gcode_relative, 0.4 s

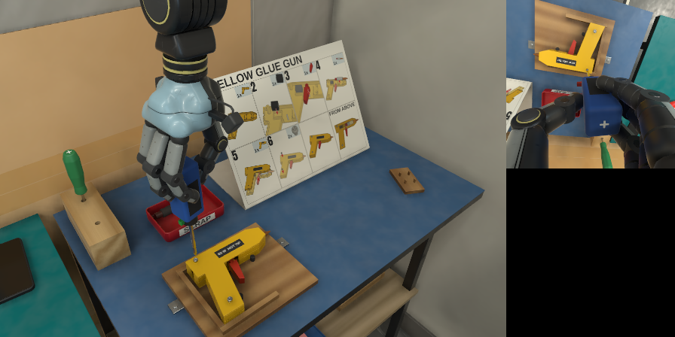R 692 -43 992, 2 8 -100, -7 99 8, 36, tips 0 -21 174, 30 16 176, 0 38 179, -30 15 176. Camera 233 230 1407, 59 -53 -60, -67 -74 -1

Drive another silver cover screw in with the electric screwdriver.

G91 G1 X-71.7 Y3.6 Z17.2 A0.9 B-0.7 C-4.0 S20.3
